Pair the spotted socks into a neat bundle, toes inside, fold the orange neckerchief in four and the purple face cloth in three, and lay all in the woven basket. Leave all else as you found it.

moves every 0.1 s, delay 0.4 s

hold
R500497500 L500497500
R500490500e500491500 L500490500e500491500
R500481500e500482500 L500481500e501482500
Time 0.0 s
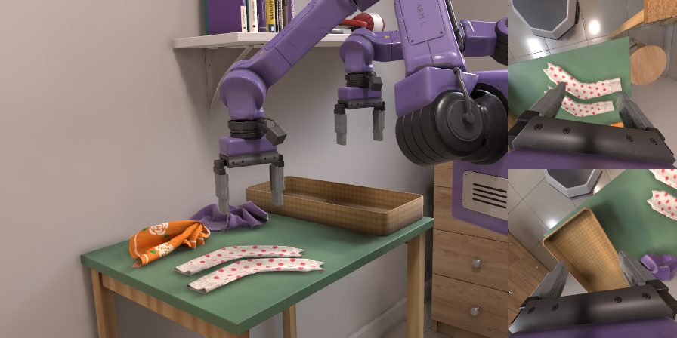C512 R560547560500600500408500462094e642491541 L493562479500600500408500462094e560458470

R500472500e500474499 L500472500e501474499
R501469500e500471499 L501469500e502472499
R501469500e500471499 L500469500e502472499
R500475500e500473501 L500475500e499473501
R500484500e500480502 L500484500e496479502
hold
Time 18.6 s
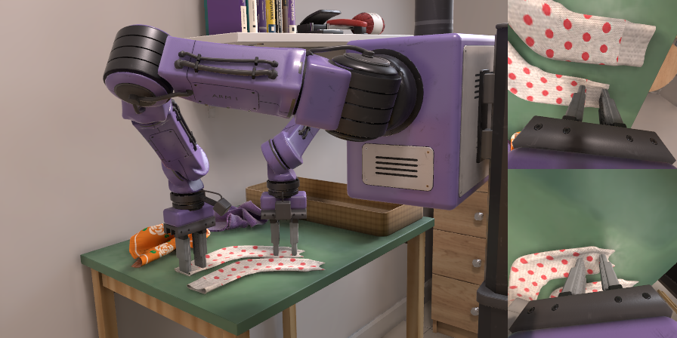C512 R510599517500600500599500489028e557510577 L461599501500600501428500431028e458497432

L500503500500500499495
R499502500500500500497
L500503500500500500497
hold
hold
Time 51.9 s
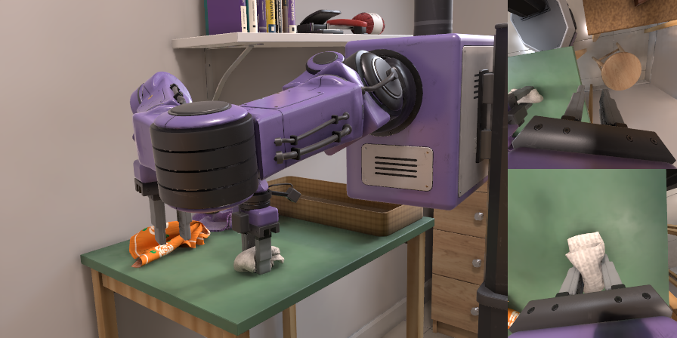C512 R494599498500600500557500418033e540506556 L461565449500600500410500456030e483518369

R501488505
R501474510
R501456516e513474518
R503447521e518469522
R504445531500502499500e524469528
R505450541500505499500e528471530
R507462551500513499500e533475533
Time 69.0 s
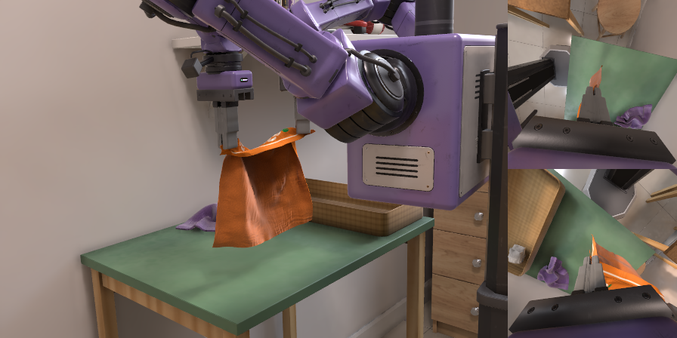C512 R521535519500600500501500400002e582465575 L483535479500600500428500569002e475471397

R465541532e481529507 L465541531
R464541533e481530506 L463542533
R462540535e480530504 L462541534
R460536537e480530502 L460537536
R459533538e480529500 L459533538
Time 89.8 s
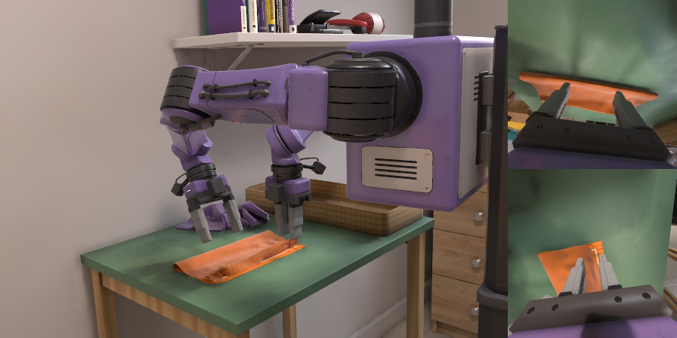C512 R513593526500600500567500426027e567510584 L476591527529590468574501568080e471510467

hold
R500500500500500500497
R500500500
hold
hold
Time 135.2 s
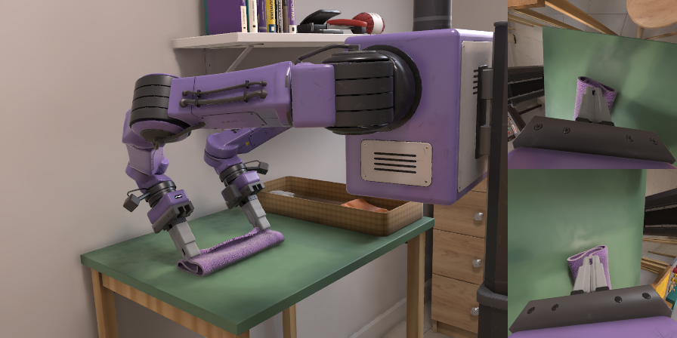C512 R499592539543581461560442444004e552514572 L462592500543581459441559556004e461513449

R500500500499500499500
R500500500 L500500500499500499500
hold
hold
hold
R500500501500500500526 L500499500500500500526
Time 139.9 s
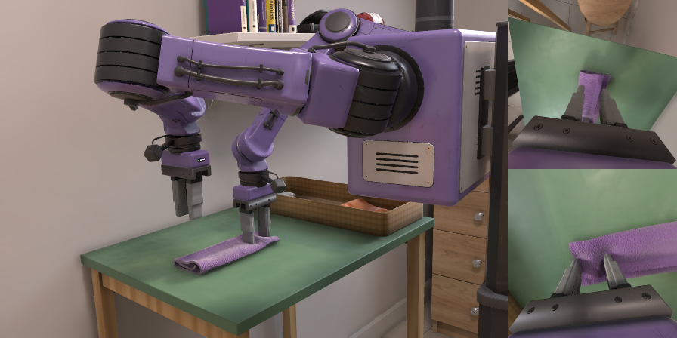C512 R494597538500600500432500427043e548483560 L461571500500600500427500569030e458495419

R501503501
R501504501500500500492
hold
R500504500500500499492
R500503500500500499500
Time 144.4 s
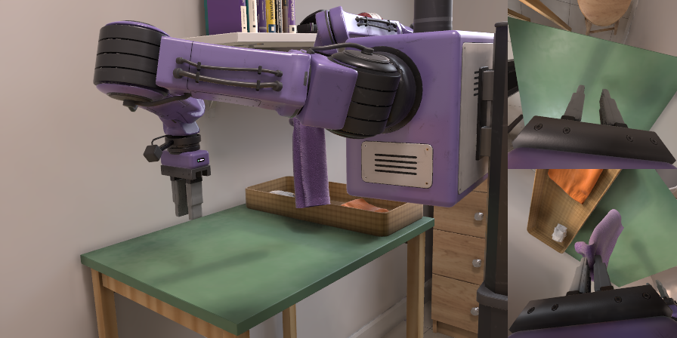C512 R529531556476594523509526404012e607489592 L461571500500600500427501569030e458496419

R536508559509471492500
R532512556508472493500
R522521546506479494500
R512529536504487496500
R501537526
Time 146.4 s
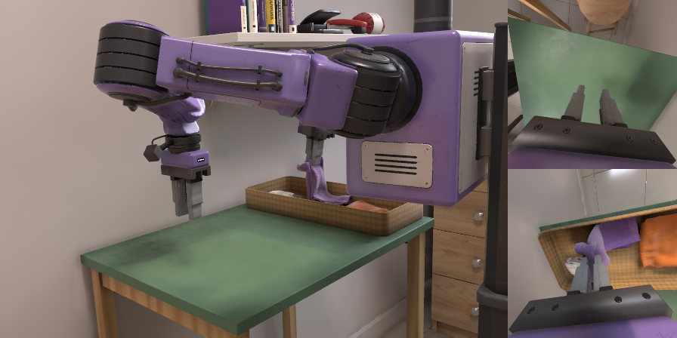C512 R536570614490599510571515431011e626508592 L461571500500600500427500569030e458495419

R479536522496500496500
R480535521497500497500
R482531518498500497500
R485525514498501498500e468516495
R490516508
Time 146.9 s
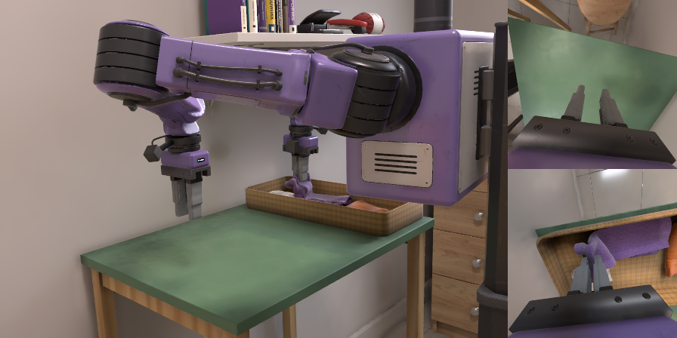C512 R528583623496600504572506431011e609510595 L461571500500600500427500569030e458495419

R495508504
hold
hold
hold
R500500500500500499525
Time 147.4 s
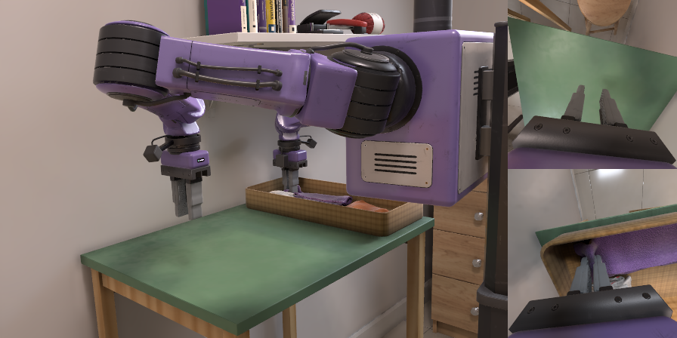C512 R522595630500600501572501430011e594516594 L461571500500600500427500569030e458495419

R500497500
R501487500
R501476499
R502466498
R503462497
R506460494
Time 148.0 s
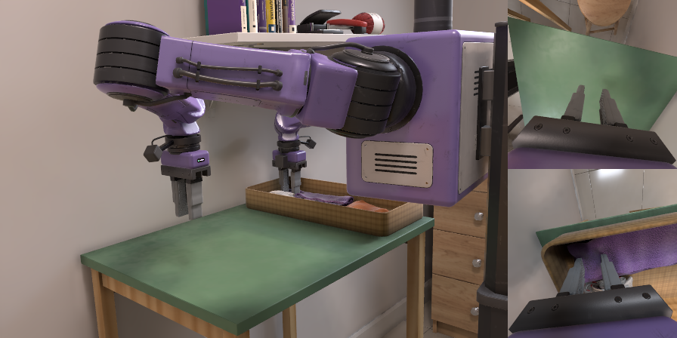C512 R522595631500600501572500430036e593516594 L461571500500600500427501569030e458495419

R513461491499500500504e523486504
R524463483e536488502
R535466475499500500526e547489501
R544470468e556490498
R550474463500500500526e561493494
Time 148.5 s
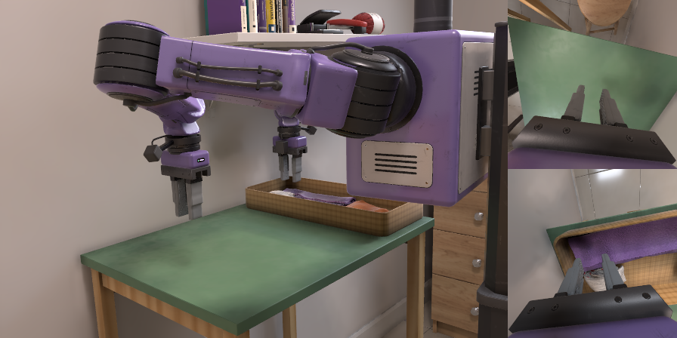C512 R522584630500600501572500430036e597511595 L461571500500600500427501569030e458495419

R553478461e561498490
R553481460499500500503
R550482463
R545483466
R537484473499500499500
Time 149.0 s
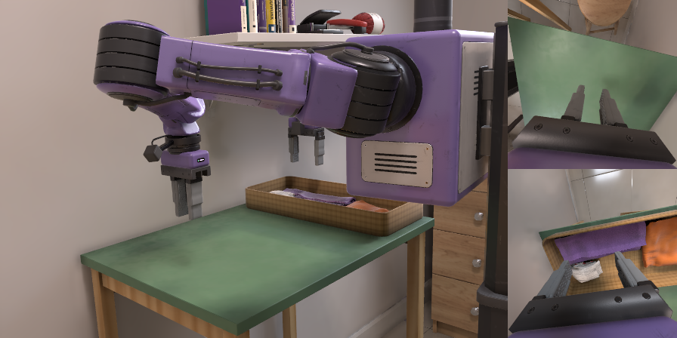C512 R534570621499600501571501430079e616506594 L461571500500600500427501569030e458495419

R528487479
R517492487
hold
hold
hold
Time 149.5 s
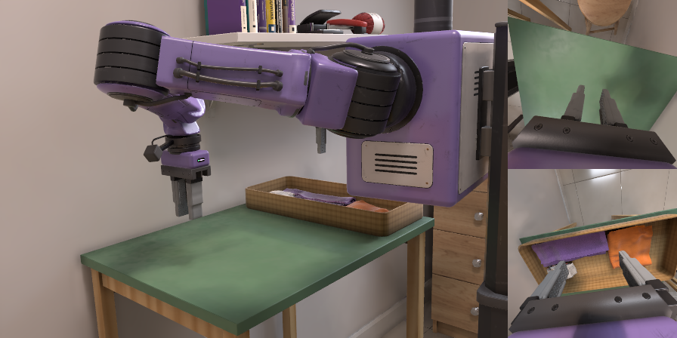C512 R555561605499600501571501430094e637507587 L461571500500600500427501569030e458495419

hold
hold
hold
hold
hold
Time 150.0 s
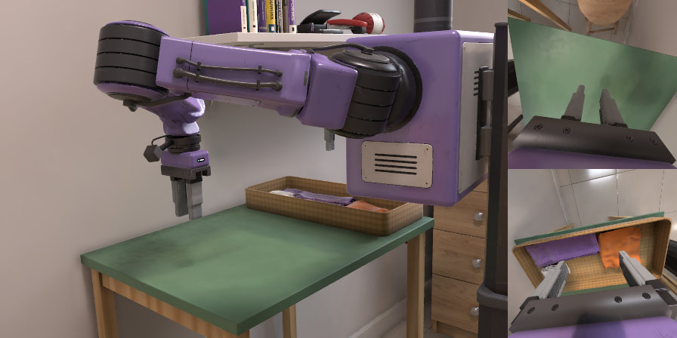C512 R559559601500600500572500430094e641508585 L461571500500600500427501569030e458495419

hold
hold
hold
hold
hold
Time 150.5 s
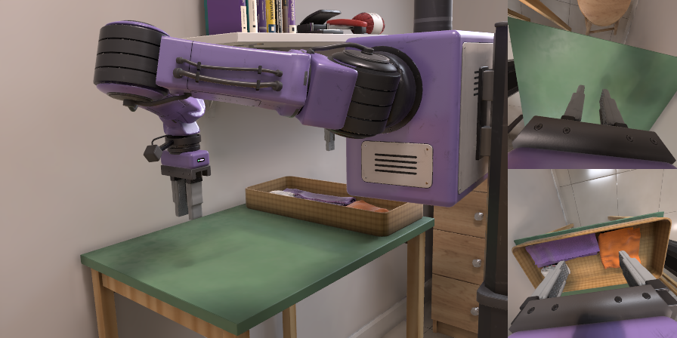C512 R559559601500600500571500430094e641508585 L461571500500600500427501569030e458495419

done
